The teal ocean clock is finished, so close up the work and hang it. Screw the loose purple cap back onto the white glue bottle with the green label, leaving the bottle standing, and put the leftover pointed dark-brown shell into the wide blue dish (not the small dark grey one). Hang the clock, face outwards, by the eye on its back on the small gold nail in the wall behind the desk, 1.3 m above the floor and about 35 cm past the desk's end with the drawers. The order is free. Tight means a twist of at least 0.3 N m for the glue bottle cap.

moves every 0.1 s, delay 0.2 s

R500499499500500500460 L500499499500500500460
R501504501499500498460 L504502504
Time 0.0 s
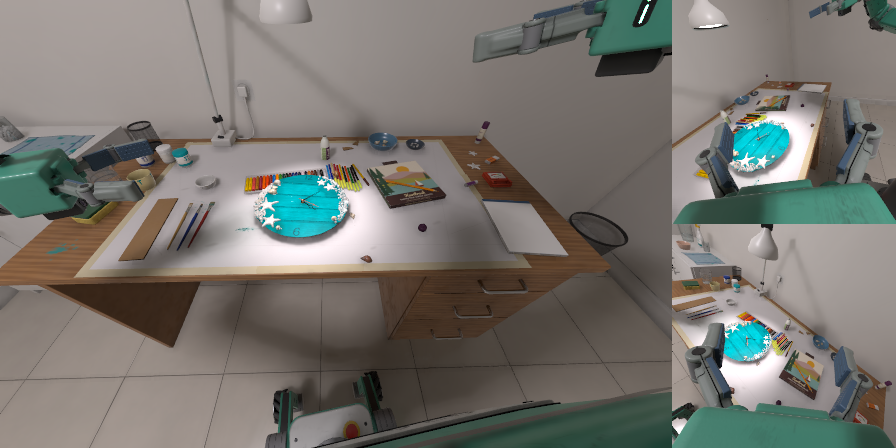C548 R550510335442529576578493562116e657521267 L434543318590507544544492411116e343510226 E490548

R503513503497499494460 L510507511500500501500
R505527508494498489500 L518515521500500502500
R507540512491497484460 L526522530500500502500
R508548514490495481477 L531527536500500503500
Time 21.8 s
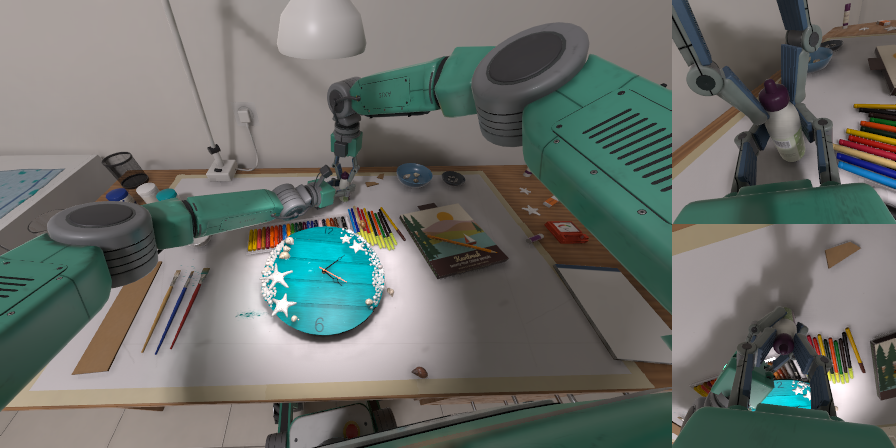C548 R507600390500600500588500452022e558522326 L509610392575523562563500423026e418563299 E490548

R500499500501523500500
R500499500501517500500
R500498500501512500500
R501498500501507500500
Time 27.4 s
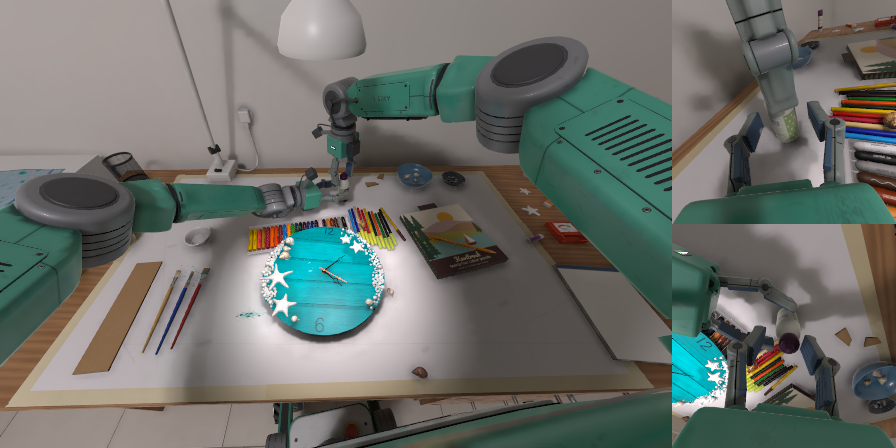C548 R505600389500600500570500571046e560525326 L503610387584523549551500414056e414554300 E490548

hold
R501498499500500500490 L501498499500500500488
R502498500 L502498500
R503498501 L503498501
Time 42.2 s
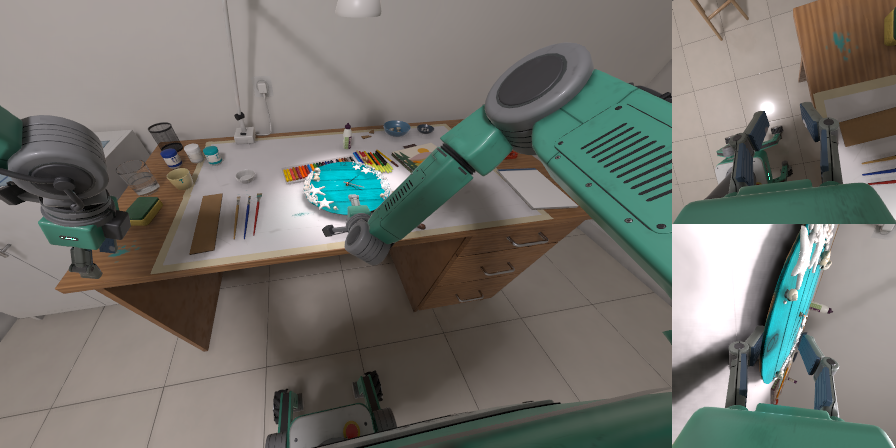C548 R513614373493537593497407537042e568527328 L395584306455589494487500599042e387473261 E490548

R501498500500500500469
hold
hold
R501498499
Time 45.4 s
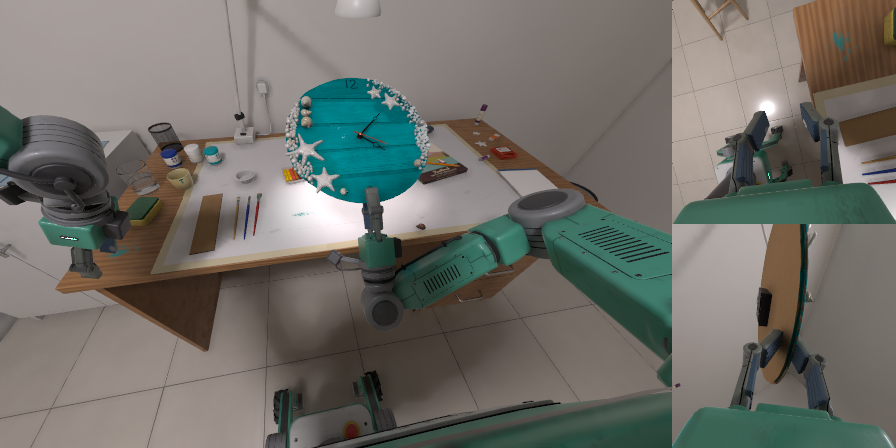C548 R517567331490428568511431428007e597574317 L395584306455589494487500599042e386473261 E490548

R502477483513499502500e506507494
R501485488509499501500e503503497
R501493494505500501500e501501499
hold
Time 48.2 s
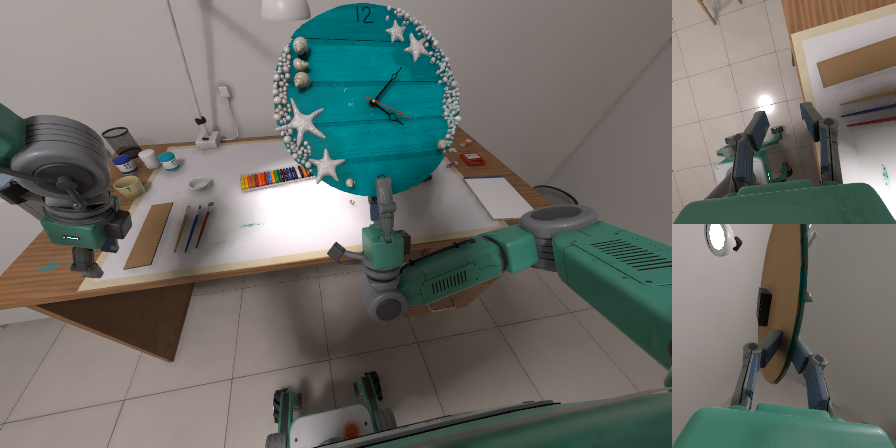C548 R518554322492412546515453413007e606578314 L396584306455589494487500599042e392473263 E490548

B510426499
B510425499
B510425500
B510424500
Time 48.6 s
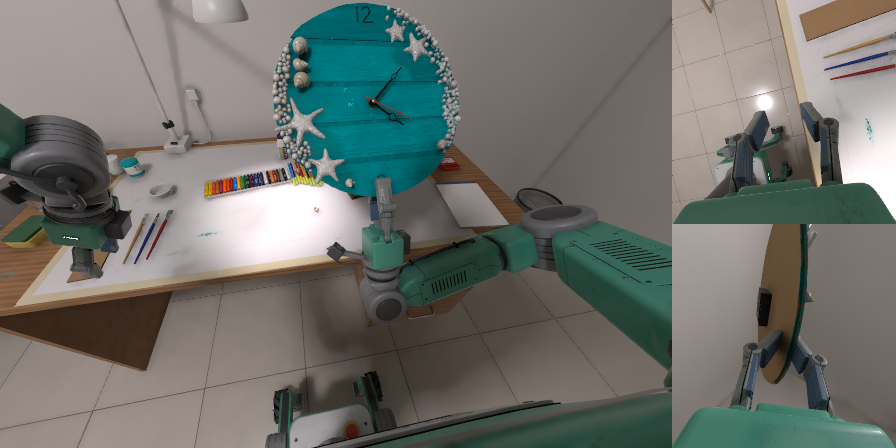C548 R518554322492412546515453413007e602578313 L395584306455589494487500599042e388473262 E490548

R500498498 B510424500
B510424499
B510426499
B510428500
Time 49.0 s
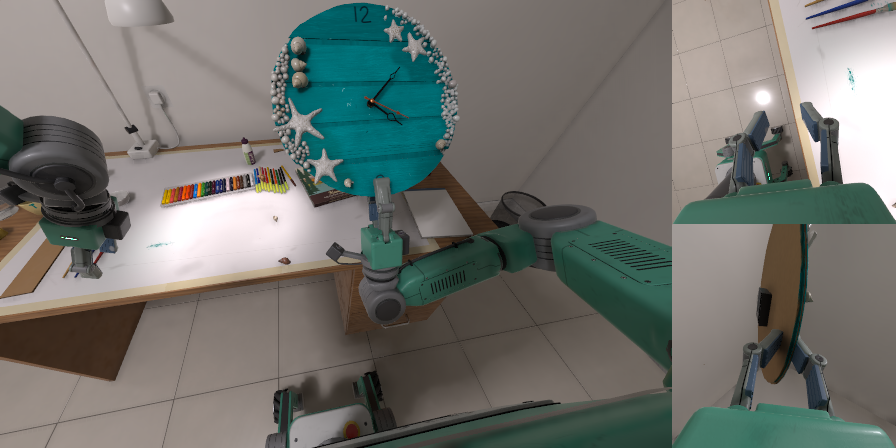C548 R517554322492412546515453413007e601578313 L395584306455589494487500599041e387473262 E490548

B509431500
B509435500
B508439499
B508443499
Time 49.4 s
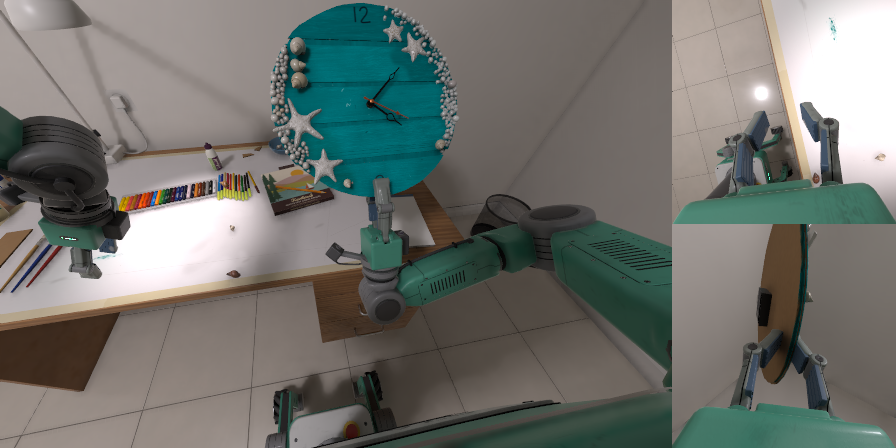C548 R517554321492412546515453413007e604578314 L395584306455589494487500599041e389473262 E490548

B507447500
B506452500
B505458500
B505464499
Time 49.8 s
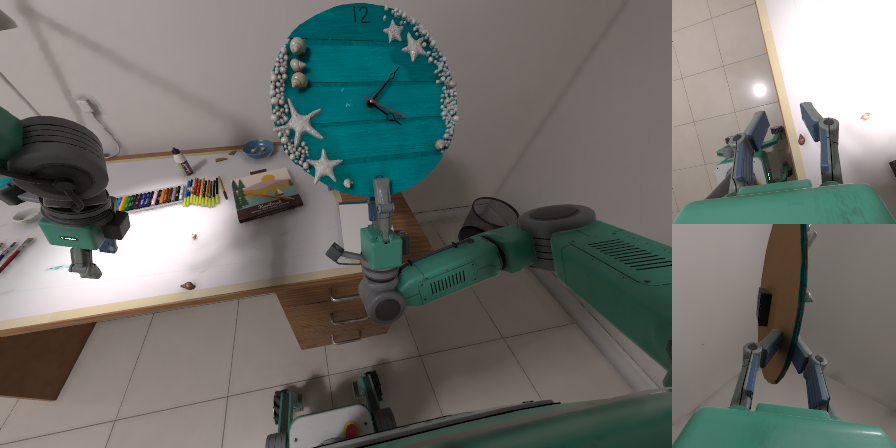C548 R517554321492412546515453413007e600578313 L394583306455589494487500599042e386473261 E490548

B504470500
B503476500
B502482500
B502489500
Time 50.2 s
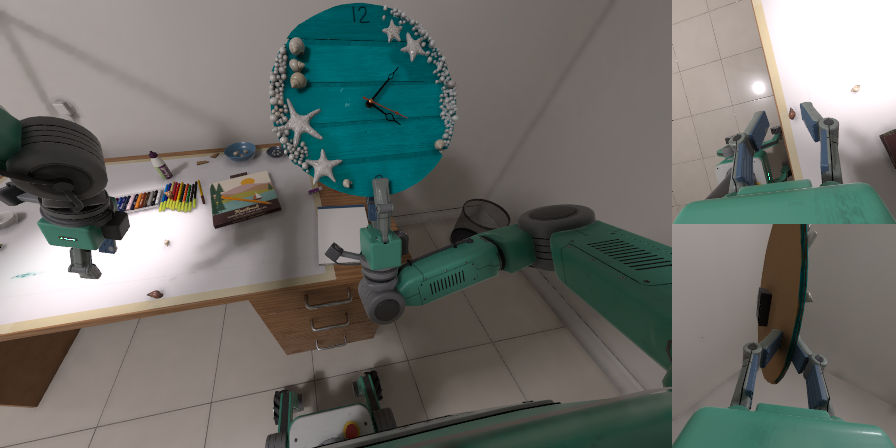C548 R517554321492412547515453413007e599578313 L394583306455589494487500599042e385473261 E490548

hold
hold
hold
hold
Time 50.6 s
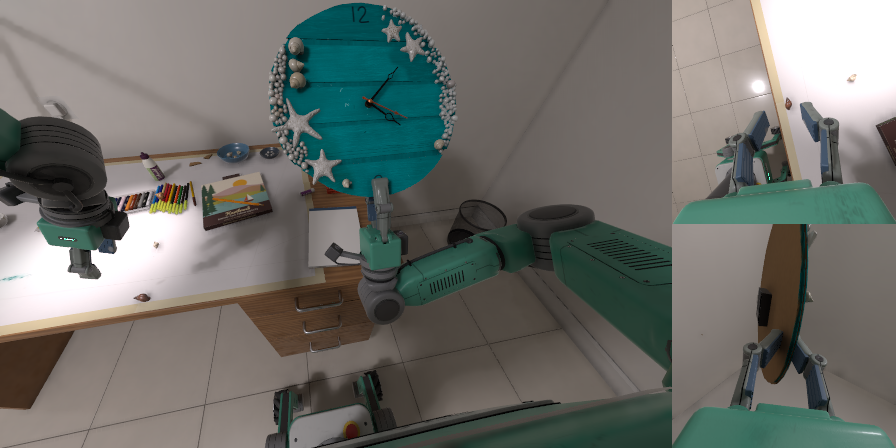C548 R516554321492412546515453413007e599578313 L394583306455589494487500599041e384473261 E490548

hold
hold
hold
hold
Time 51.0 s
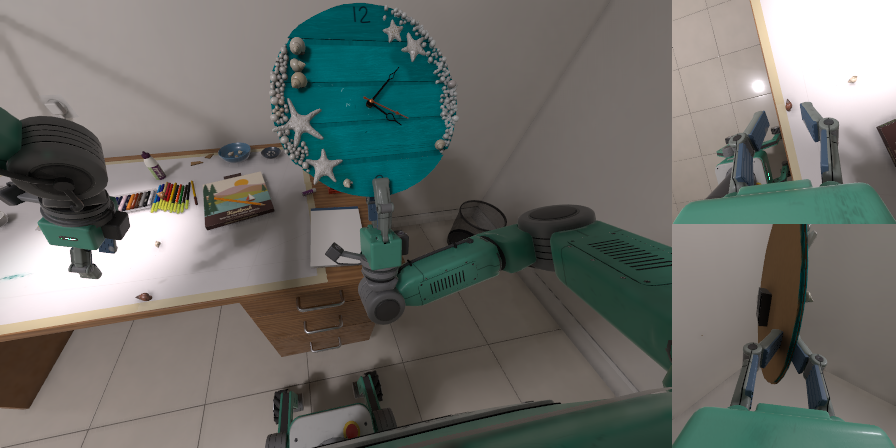C548 R517554321492412546515453413007e601578313 L395584306455589494487500599042e386473261 E490548

hold
L500508499
L499519499
L497532499500501500500
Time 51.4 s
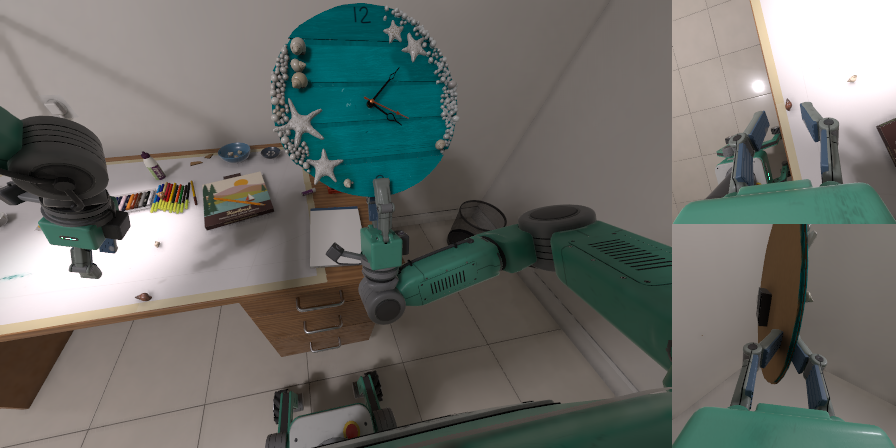C548 R517554322492412546515453413007e601578313 L395584306455589494487500599042e386473261 E490548

L496540499500502500500
L496544498
L496543498501501500500
L496538498501501500500
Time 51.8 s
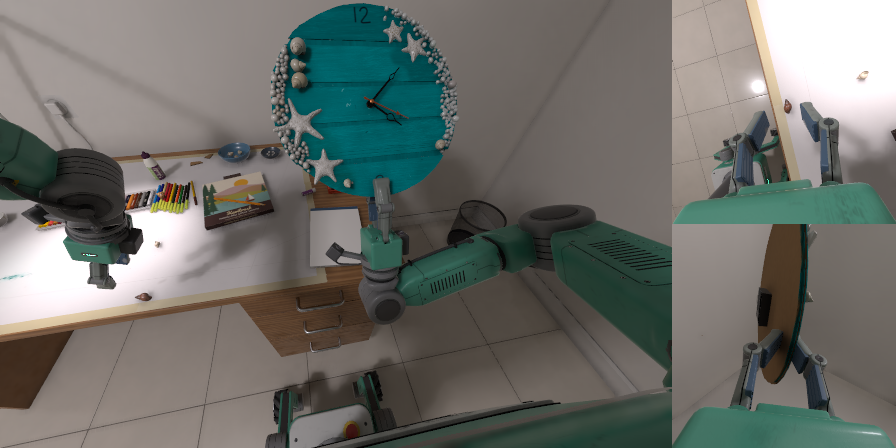C548 R517554322492412547515453413007e601578313 L393596306455589494488500599042e387479269 E490548

L497532498
L496525499
L495519499
L496513499
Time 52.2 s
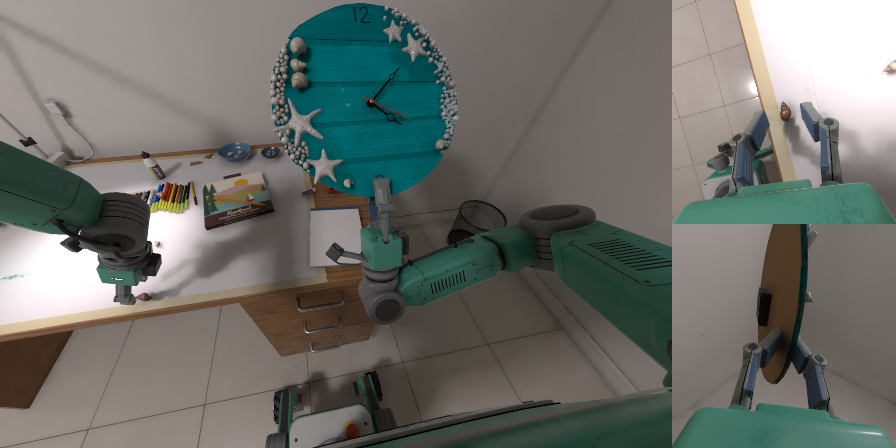C548 R517554321492412547515453413007e601578313 L392611306455589495489500599042e388489279 E490548

L497508498
hold
L500501499500500500490
L500501499500500500460
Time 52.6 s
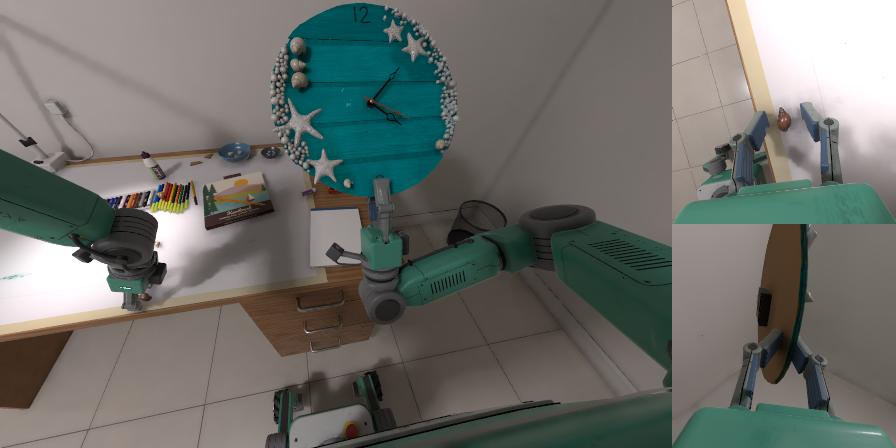C548 R517554321492412546515453413007e601578313 L390619305455589495489500599042e388494282 E490548

L500501499500500500490
L499501500500501500490
L499501499500500500482
hold
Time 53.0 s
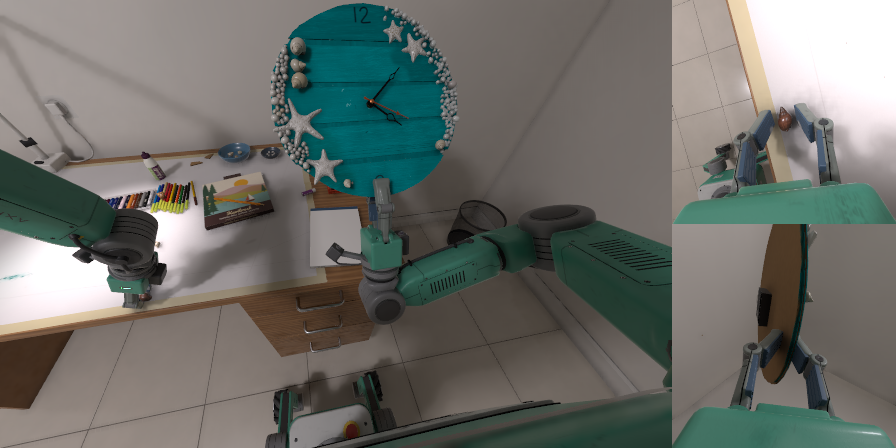C548 R517554322492412546515453413007e600578313 L390619305455589495489500599028e388495282 E490548

hold
hold
hold
hold
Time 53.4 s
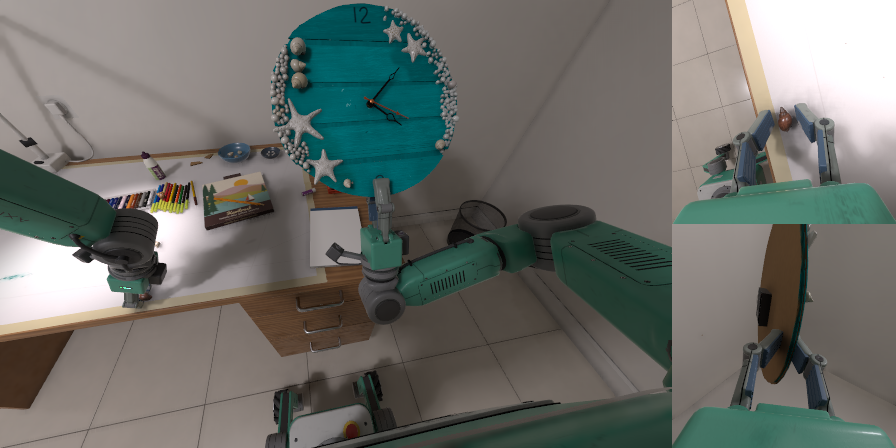C548 R517554322492412546515453413007e600578313 L390619306455589495489500599030e388495282 E490548

hold
hold
L499499499
L499490499
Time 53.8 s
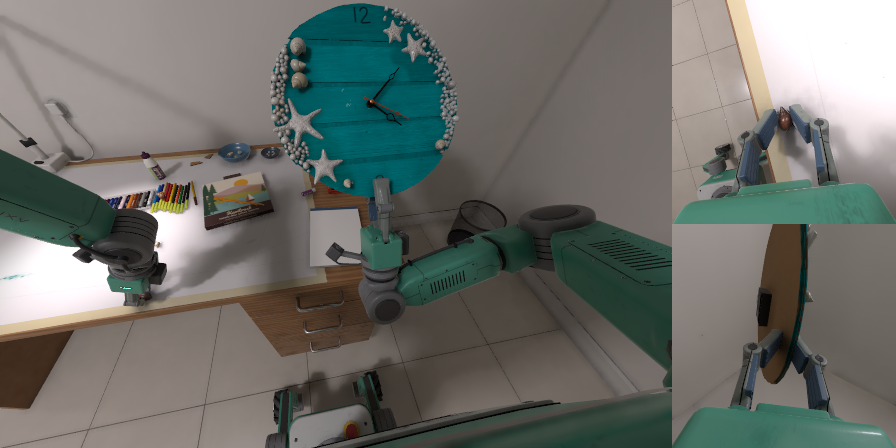C548 R517554322492412546515453413007e600578313 L390619306455589495489500599017e388495282 E490548

L499477499
L501460499
L501448498500501500500
L498444499501504501500
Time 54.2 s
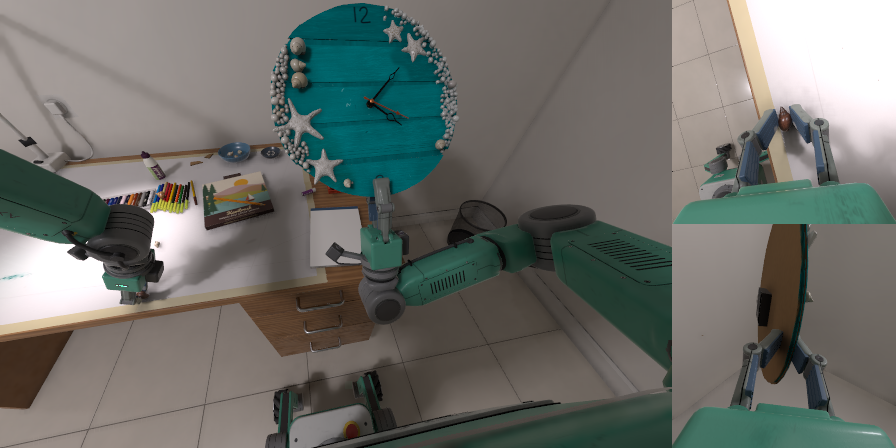C548 R517554321492412547515453413007e601578313 L390617305455589495489500599017e387491280 E490548

L492444499501508502500
L480450500501510502500
L468458500501511502500
L456471500501511503500
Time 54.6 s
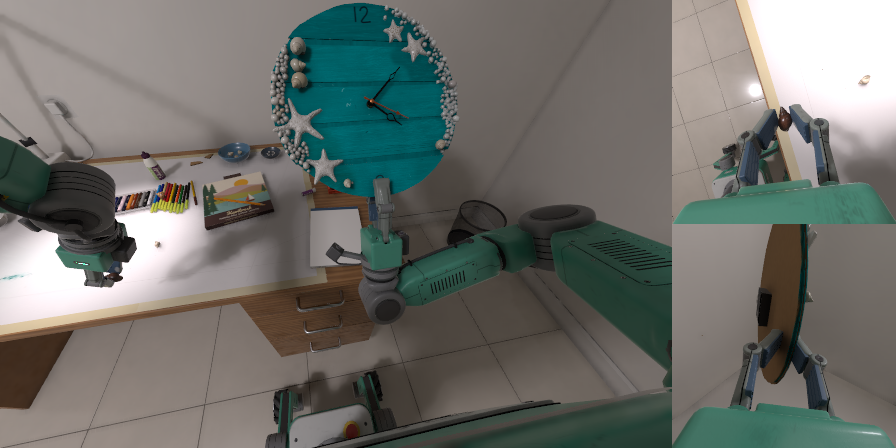C548 R517554321492412546515453413007e601578313 L388594305454589499495499600017e385477265 E490548

L449482501501511503500
L445492501501511504500
L444497501502511504500
L445500501502511504500
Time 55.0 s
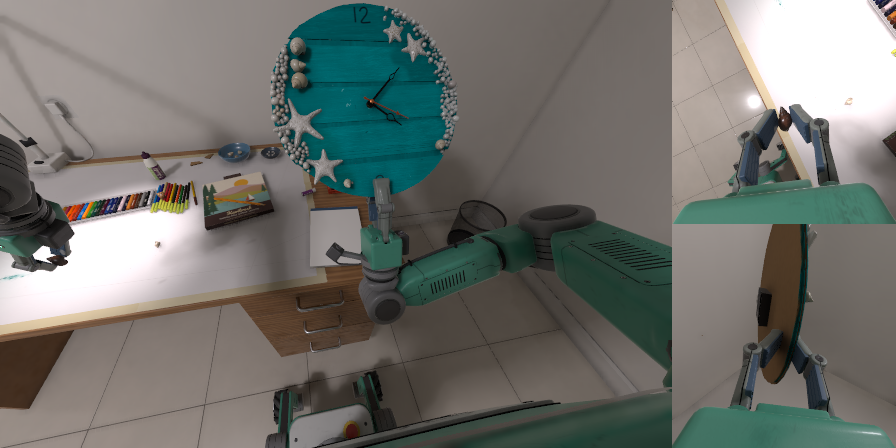C548 R517554322492412546515453413007e601578313 L375582306452588506509497600017e376472248 E490548

L445501501501511504500
L445501501501511504500
L445500501502511505500
L445500501502511505500
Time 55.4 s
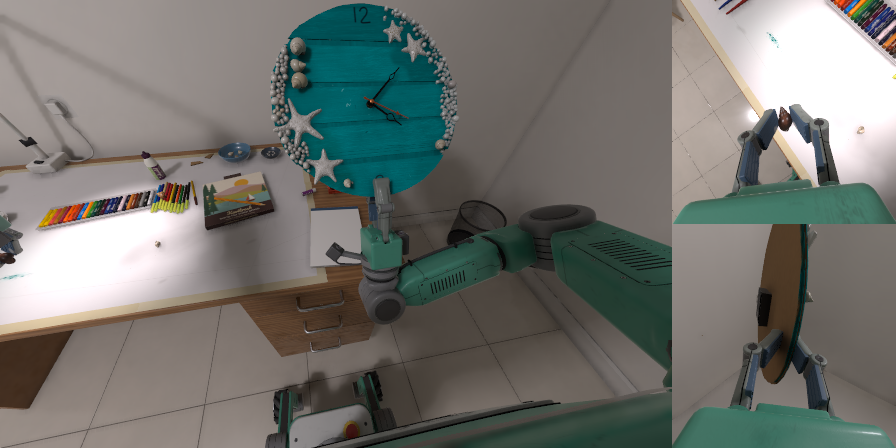C548 R517554322492412546515453413007e601578313 L349582307450585516526497596017e367476238 E490548

L445500501502511505500
L445500501501511505500
L446500501501511506500
L450499501501510506500
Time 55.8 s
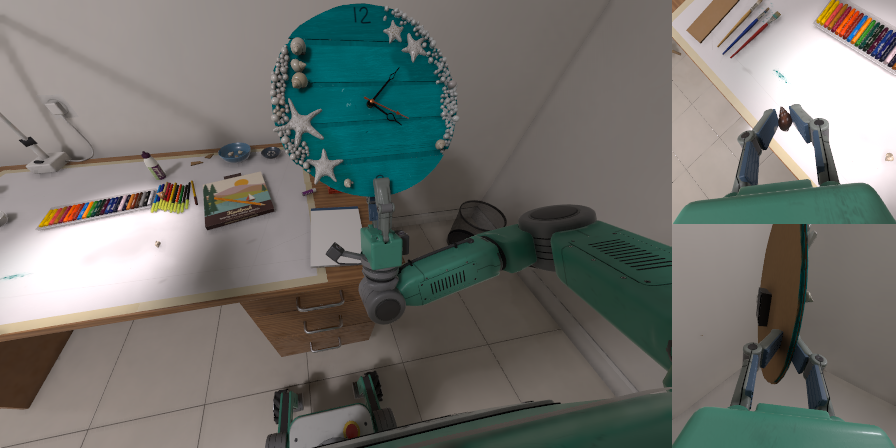C548 R517554322492412546515453413007e601578313 L326583308449582526541497591017e359481230 E490548

L455499500501508505500
L467499500501506504500
L479499500501504503500
L490498500
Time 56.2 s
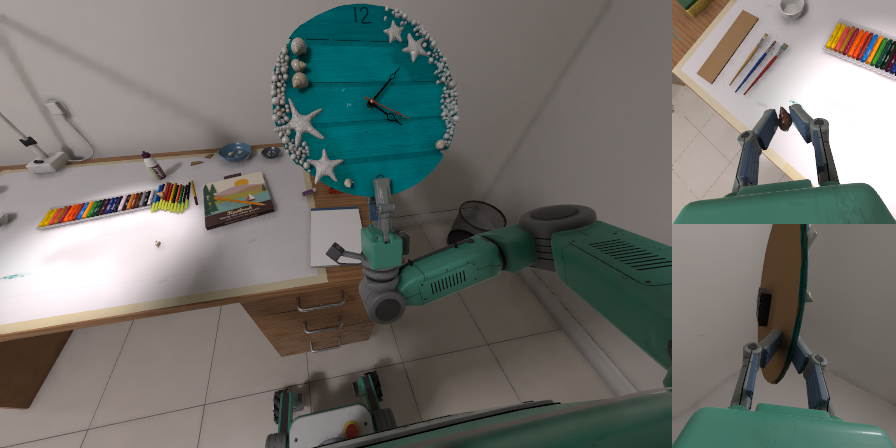C548 R517554322492412546515453413007e601578313 L305584308448578534554499584017e355487227 E490548

hold
hold
hold
hold
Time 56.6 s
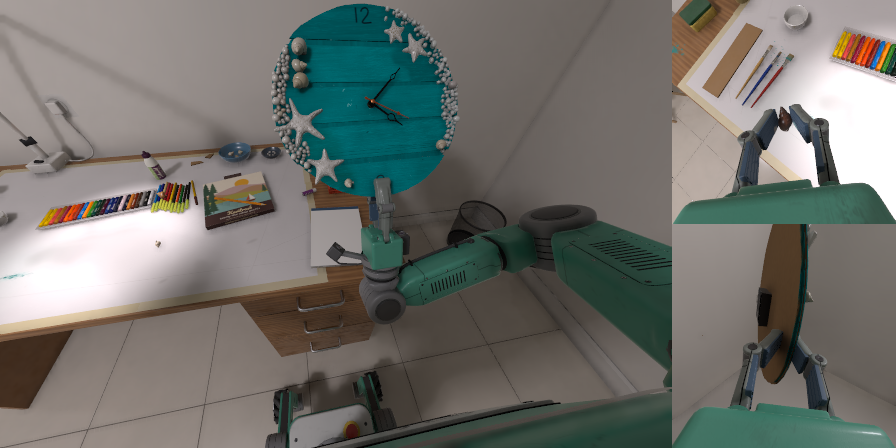C548 R518554322492412546515453413007e602578313 L299584309447577537557500582017e354489227 E490548

hold
L503497500
hold
L502497499
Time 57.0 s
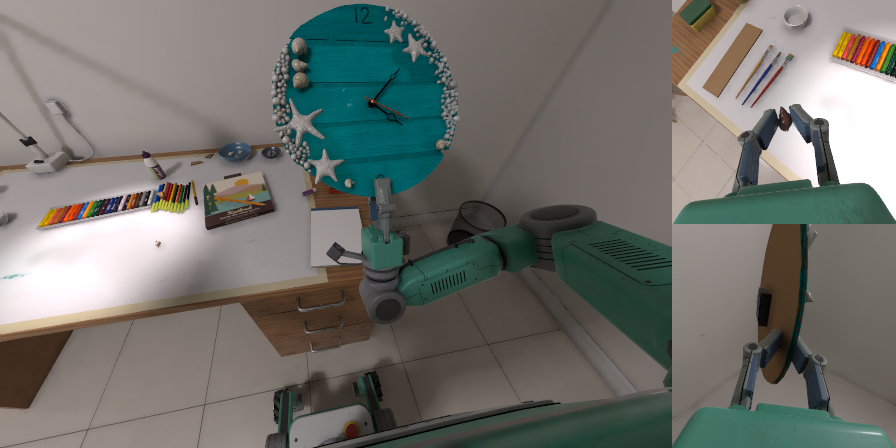C548 R518554322492412546515453413007e602578313 L299584309447577537557500582017e354489227 E490548

hold
hold
E500498
E502481
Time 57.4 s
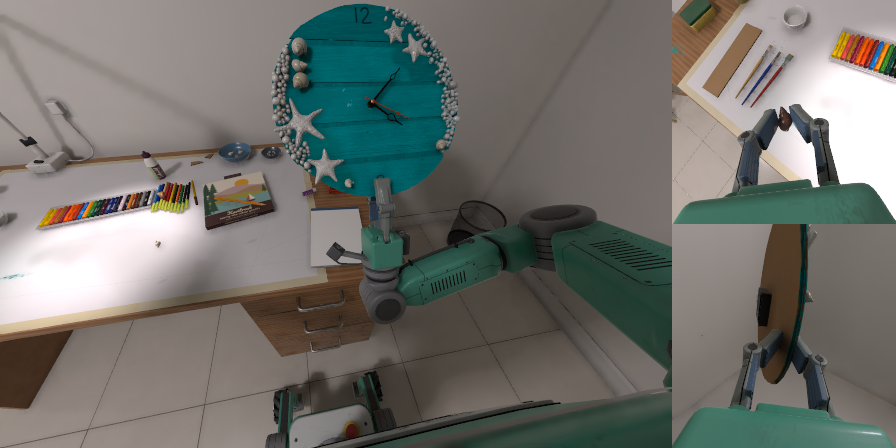C548 R518554322492412546515453413007e602578313 L299584309447577537557500582017e354489227 E490548

E506452
E509423
E510410
E509420
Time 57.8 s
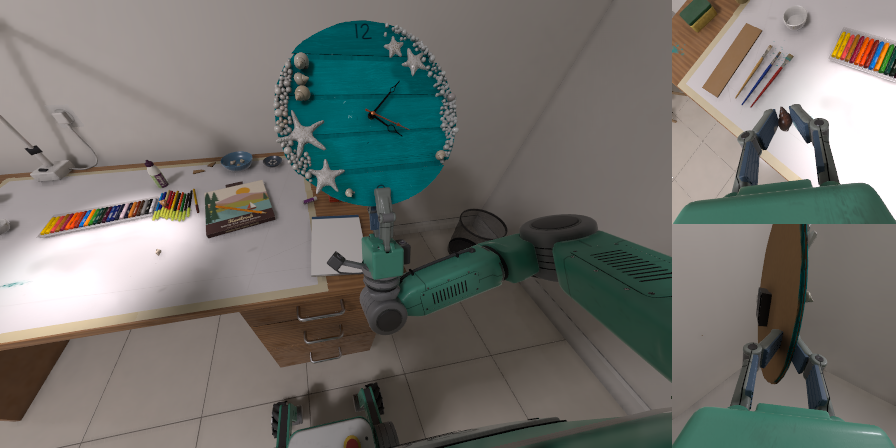C546 R518554321492412546515453413007e602579313 L299584309447577537557500582017e354489227 E490546

hold
hold
hold
hold
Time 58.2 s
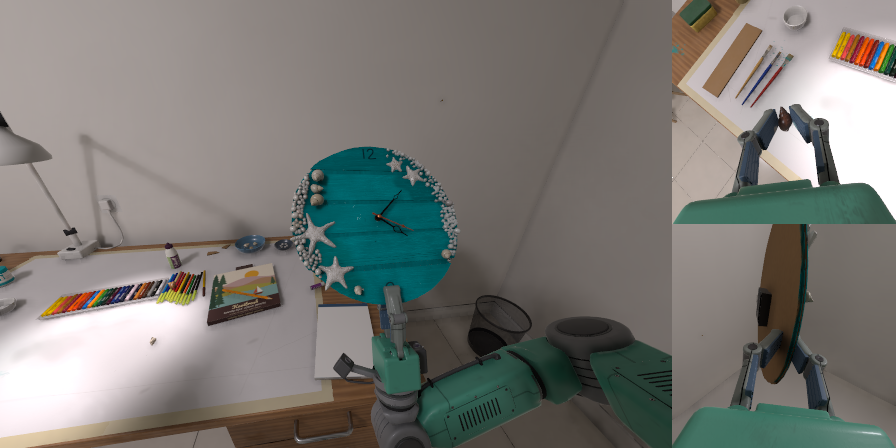C527 R521562317494412547511453413007e605586306 L303592313449577539560500580017e354497230 E493526

hold
hold
hold
B500499500
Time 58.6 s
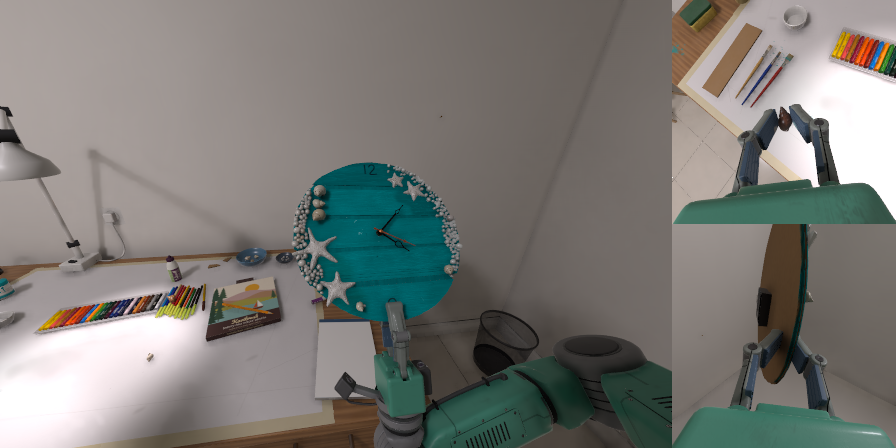C523 R522563317494412547511453412007e605587305 L303593314449577539561500579017e354498230 E493523

B500494500
B500485500
B500475500
B500465500
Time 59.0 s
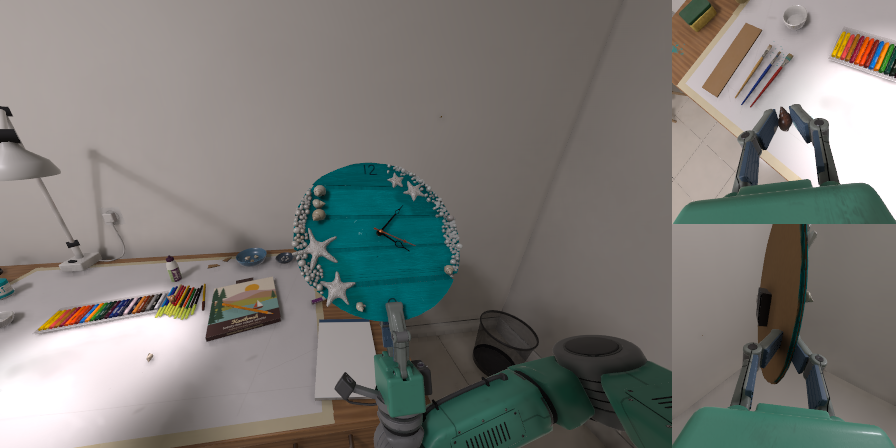C523 R522563317494412547511453412007e606587305 L303593314449577539561500579017e355498230 E493523

B499457499
B499449499
B499443500
B500438500
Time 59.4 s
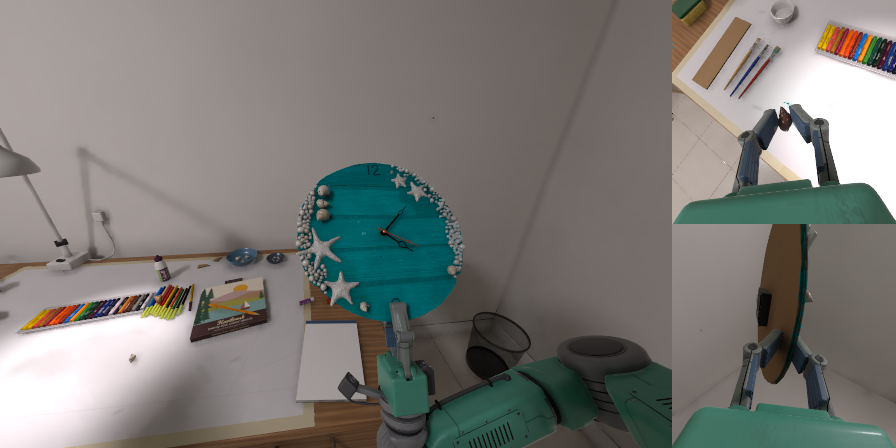C523 R524563317494412547511453412007e609587304 L305593315449577539561500579017e357497230 E493523

B499434499
B499430499
B499428500
B500427500
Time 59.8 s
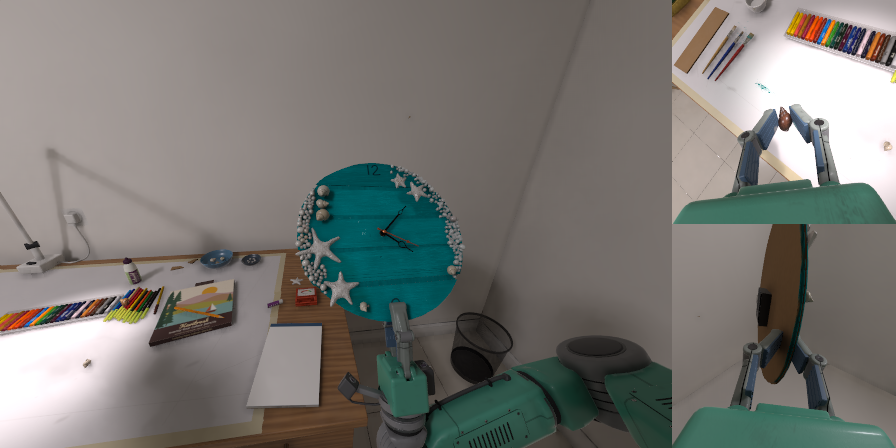C523 R524563317494412547511453412007e611587305 L305593315449576539561500579017e359497231 E493523

B499428499
B499429499
B499432499
B499437499
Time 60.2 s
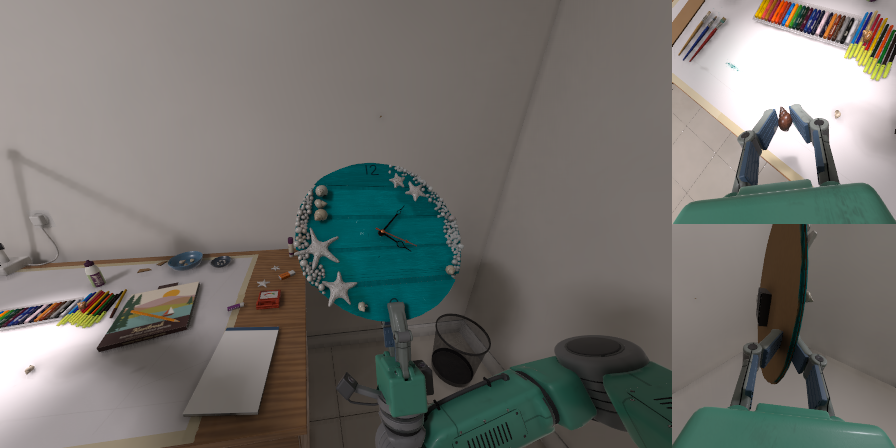C523 R523563317494412547511453412007e606587304 L304593314449576539561500579017e354498230 E493523

B499443499
B500449500
B500457500
B500465500
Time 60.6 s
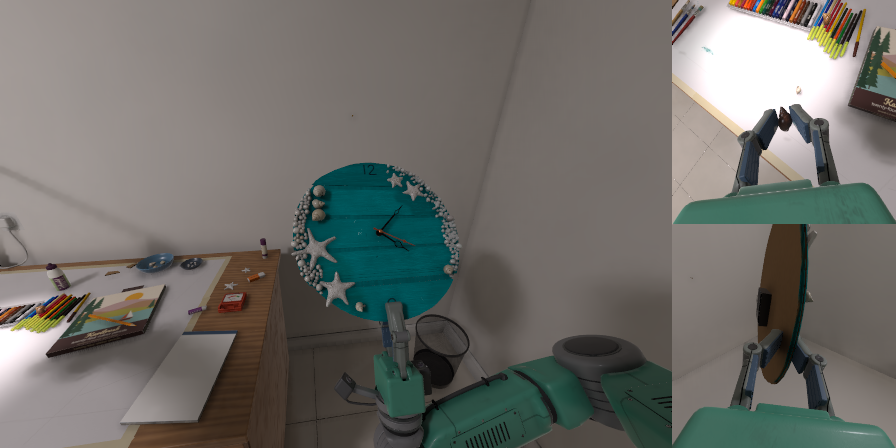C524 R522563317494412547511453412007e607587305 L303592314449576539561500579017e356498231 E493523

B499474499
B500483500
hold
B505494500
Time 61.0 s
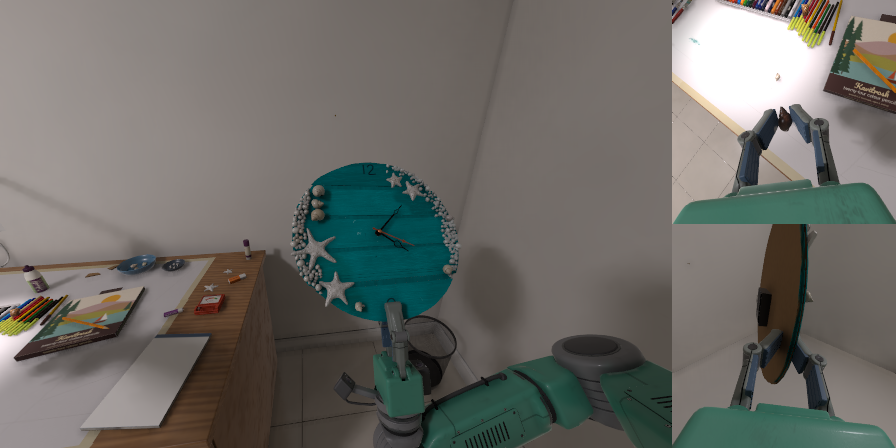C524 R521563317494412547511453412007e605587305 L302592314448576539561500579017e353498230 E493523

B513486500
B523474500
B531464500
B537456500
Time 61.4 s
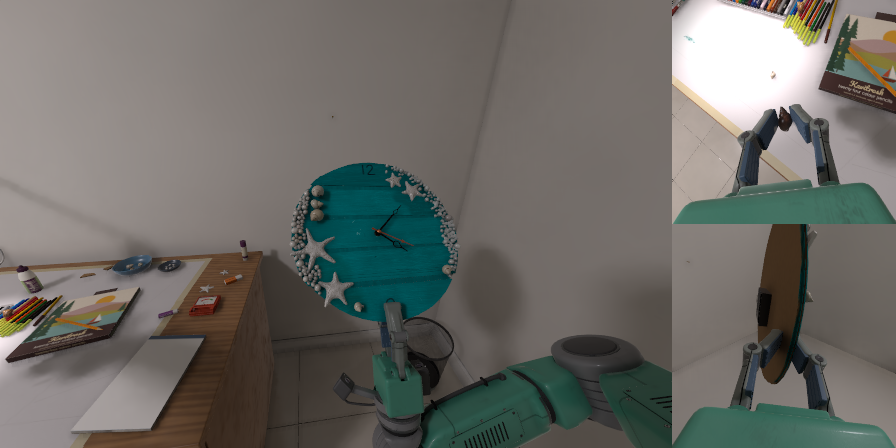C523 R521563317494412547511453412007e606587307 L303593314449577539561500579017e354498232 E493523

B541452501
B543451501
B542453500
B539458500
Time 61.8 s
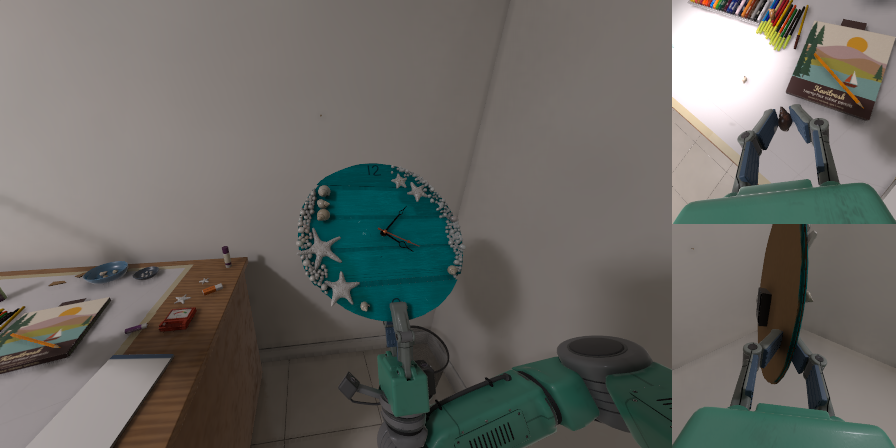C523 R524563317494412547511453412007e611587307 L305593315449577539561500579017e359497233 E493523

B534464500
B527471500
B518479500
B509490500
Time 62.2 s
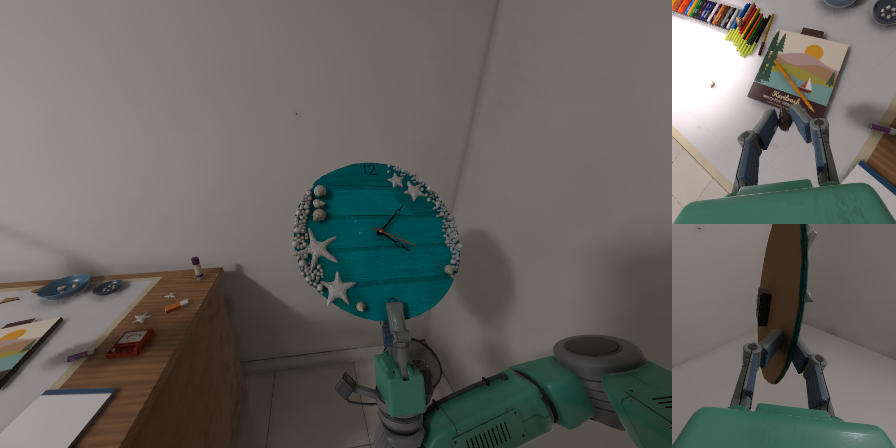C524 R522563317494412547511453412007e604587304 L303592314448576539561501579017e352498230 E493523

B506497500
B512501500
B524500500
B536500500
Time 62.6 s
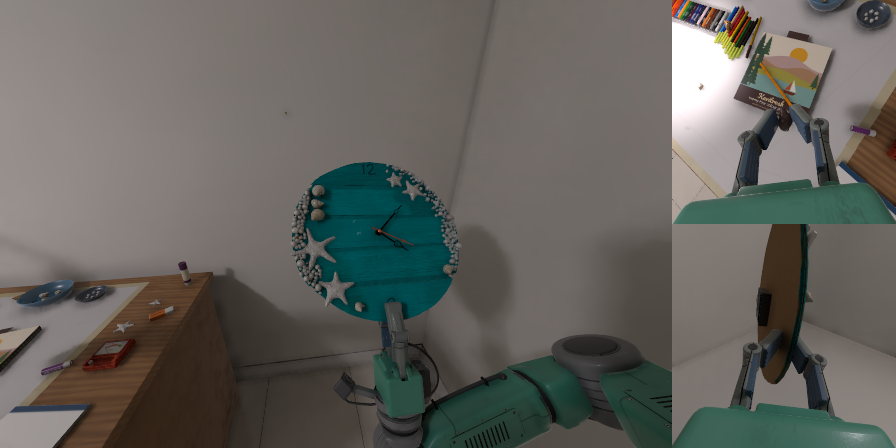C524 R521563317495412547511453412007e603587304 L302592314448576539561501579017e351498230 E493523

B546499500
B554499500
B561499500
B566500500
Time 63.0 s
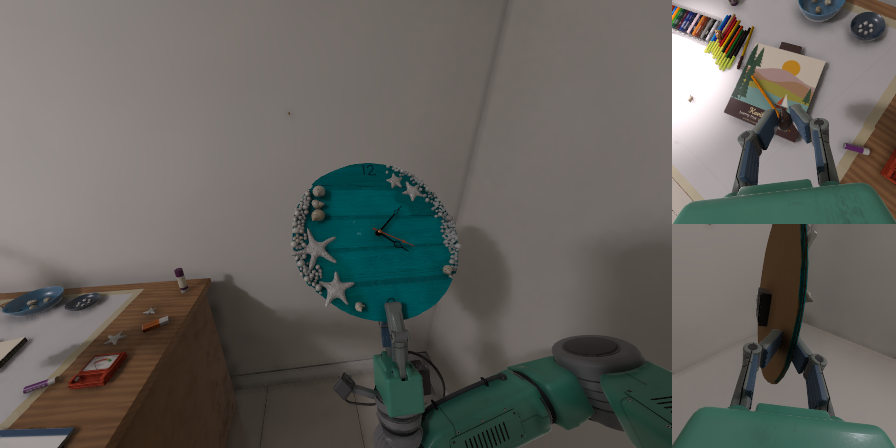C523 R522563317494412547511453412007e605587308 L303594315449577539561500579017e354498234 E493523

B569501500
B570501500
B570500500
B567500500
